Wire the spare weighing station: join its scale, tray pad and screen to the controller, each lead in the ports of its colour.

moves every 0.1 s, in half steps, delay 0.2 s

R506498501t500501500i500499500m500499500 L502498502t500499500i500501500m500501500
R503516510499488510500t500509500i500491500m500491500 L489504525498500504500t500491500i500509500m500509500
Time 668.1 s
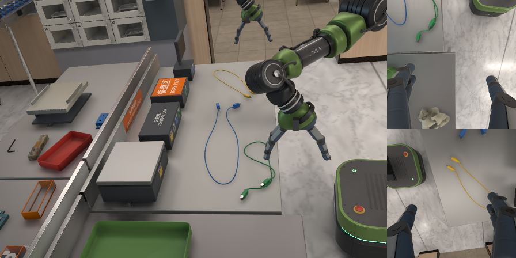C534 R541656643500600500403500526126t500425646i512574647m488574647e605570638 L541656440500600500597500474126t500575645i512426647m488426647e597584489

R501546522497470527500t500512500i500488500m500488500 L465516562495500511500t500488500i500512500m500512500
R518570534496450537500t500511500i500489500m500489500 L445526599494500517500t500489500i500511500m500511500
R549576539496436535500t500510499i500490499m500490499 L437532620494500521500t500489500i500511500m500511500
R579566537499428528500t500511500i500489500m500489500 L442530629497498523500t500489500i500511500m500511500
R595554535503426524500t500511500i500489500m500489500 L451530632498496520500t500489500i500511500m500511500
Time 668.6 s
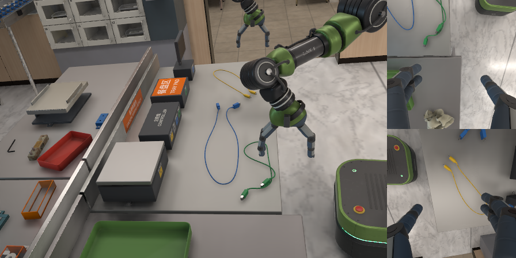C534 R541664646487599497401487509107t500437646i512561647m488561647e611578638 L534660450495600498596505474108t500563646i512438647m488438647e597586493

R606538532506426521500t500512500i500488500m500488500 L459528636498496518500t500489500i500511500m500511500
R616524531510424517500t500511500i500489500m500489500 L467528637500494518500t500489500i500511500m500511500
R626510530514426513500t500511500i500489500m500489500 L478528639502494516500t500489500i500511500m500511500
R630498529515430508500t500511500i500488500m500488500 L486524643504494514500t500489500i500511500m500511500
R632486527517434504500t500512500i500488500m500488500 L494522644504494514500t500489500i500512500m500512500
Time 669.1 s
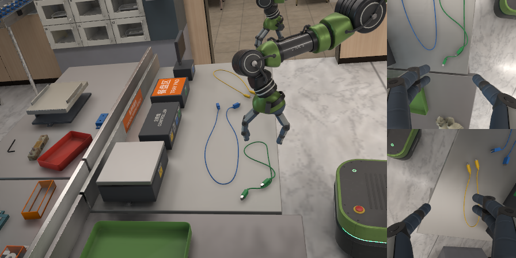C534 R560673653475596489414473457074t500454646i512545647m488545647e640599636 L524666477481598495596517476075t500547646i512455647m488455647e599591506

R632476525518440500500t500512500i500488500m500488500 L500522645506494513500t500488500i500512500m500512500
R631468523520444496500t500512500i500488500m500488500 L508522644506492513500t500488500i500512500m500512500
R630460523519448492500t500503499i500497499m500497499 L514522643507492511500t500487500i500513500m500513500
R625454522521452490500t500511497i500491498m500491498 L524520642507492511500t500496499i500503499m500503499
R623448522521456488500t500502499i500498499m500498499 L530520639507492509500t500489497i500509498m500509498
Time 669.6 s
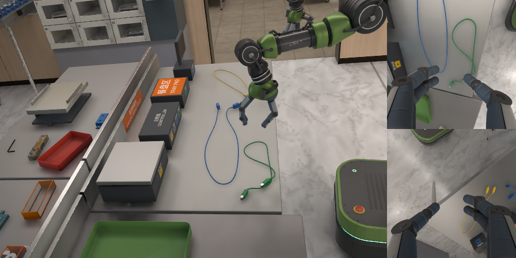C534 R587670659478597490442479421040t500471646i512528647m488528647e671608630 L523671507472596496595527482042t500530646i512471647m488471647e606597517

R621444522521458488500t500511498i500492499m500492499 L540518638509492509500t500497499i500502499m500502499
R619440521520462486500t500500501i500498501m500498501 L548516635509492507500t500489497i500508498m500508498
R595448517517470488500t500505500i500496500m500496500 L559516632511492505500t500500501i500502501m500502501
R557468510511482491500t500511497i500491498m500491498 L565514629510490503500t500496499i500504499m500504499
Rt500498501i500501501m500501501 L575512624510490501500t500490497i500509498m500509498
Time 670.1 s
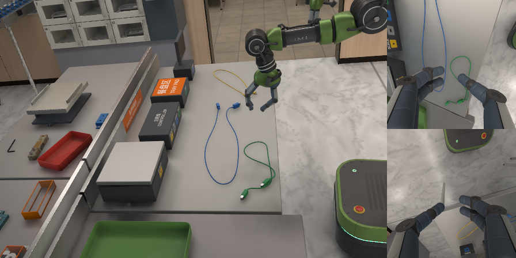C534 R613659663489599499468496405027t500478644i512522646m488522646e695607624 L530675536466594499594533489021t500518644i512480645m488480645e615601526

Ri500503501m500503501 L580512620510490501500t500499500i500501500m500501500
L589512613510490499500t500505502i500497501m500497501
L597510606510490497500
L606508599509490495500i500496501m500496501
R504498498 L611506592509490493500
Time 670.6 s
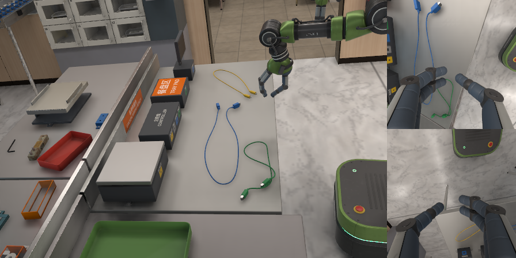C534 R617656665492600502474500404028t500477645i512522646m488522646e700606622 L546678561465594502594535498018t500517644i512482645m488482645e627605530

L616504585509490491500
L622504579509490489500
L627502570509490487500
L632500561506492485500
L635498551504492483500
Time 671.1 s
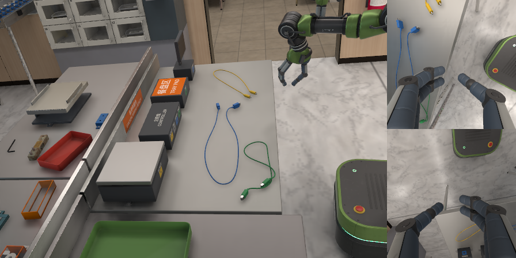C534 R617656664492600502474500404029t500476645i512523646m488523646e700606622 L569679580470595505595529507024t500521645i512480646m488480646e639607529

L638496543502492482500
L639494532502492482500
L642492524500492480500
L643490514499492478500
L644488506497494478500
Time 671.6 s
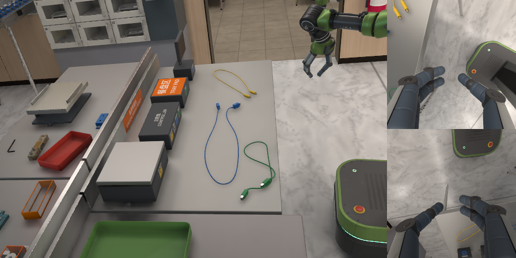C534 R617656664492600502474500404029t500476645i512523646m488523646e700606622 L597679590481598505597518514024t500521645i512480646m488480646e649608524

L642484496495494476500
L642482488493494477500
L613484485494496481500
L569490488
L530494495
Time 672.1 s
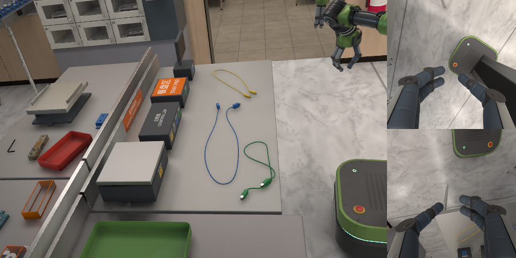C534 R617656664492600502474500404029t500476645i512523646m488523646e700606622 L627676590496600501598504518024t500521645i512480646m488480646e655608514

L508498499
L502500500500500498500
L500500500
hold
B505499502
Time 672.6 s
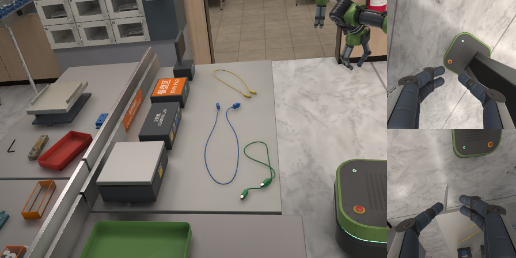C534 R617656664492600502474500404029t500476645i512523646m488523646e700606622 L633675589500600500598500519024t500521645i512480646m488480646e657607511

B513496505
B522494509
B530491512
B538490515
B545487518
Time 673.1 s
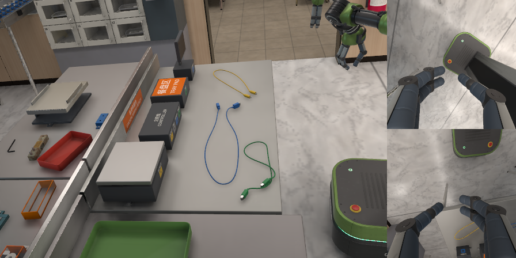C534 R611656666491600502475500403029t500476645i512523646m488523646e696606625 L628675591500600500598500520024t500521645i512480646m488480646e653607513

B551486520
B556485522
B560484524
B563483526
B566483527
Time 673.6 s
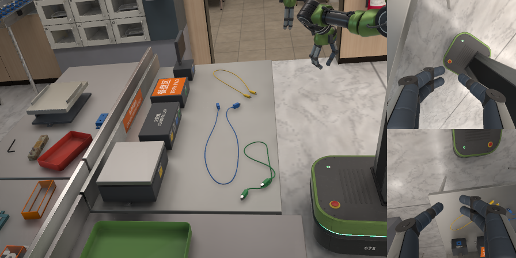C534 R581656674491600501482500402029t500476645i512523646m488523646e670606638 L603675601500600500596500527024t500521645i512480646m488480646e635607524

B567483527
B566483526
B564483525
B562483525
B558484524
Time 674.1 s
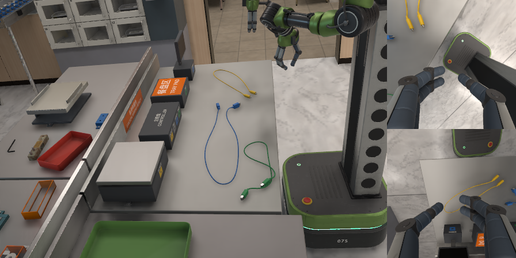C534 R540656681492600500492500400029t500476645i512523646m488523646e633606653 L568675610500600500593500536024t500521645i512480646m488480646e609607536

B553486521
B547487518
B540489516
B533491514
B525493510
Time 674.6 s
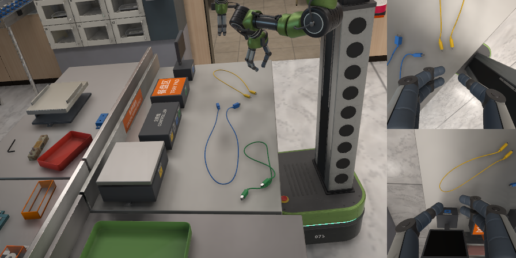C534 R506656683492600500499500400029t500476645i512523646m488523646e600606663 L540675615500600500590500544024t500521645i512480646m488480646e585607545

B516495507
B507498503
hold
hold
R502498498
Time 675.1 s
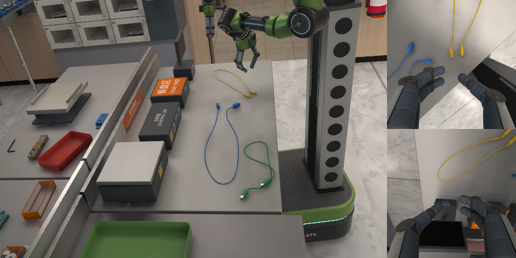C534 R494656683492600499502499400029t500476645i512523646m488523646e586605667 L531675616500600500589500546024t500521645i512480646m488480646e576607547

hold
hold
hold
hold
hold
